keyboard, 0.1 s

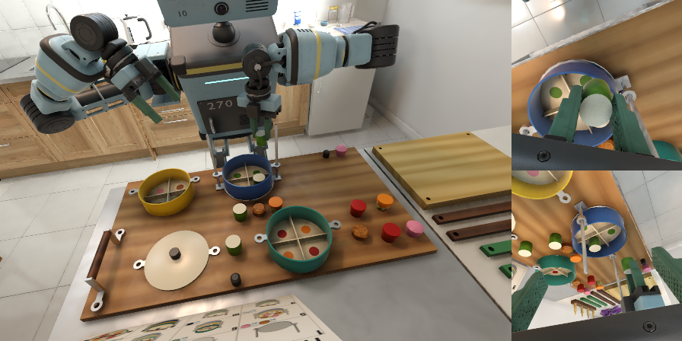R -254 273 586, 51 86 -8, 14 0 99, 110. L -12 393 613, 1 100 0, 90 -1 -43, 30. Base. Camera 1410, -5 66 75, 100 7 0

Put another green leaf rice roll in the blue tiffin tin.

L> a7 f9 s6 e3 x2
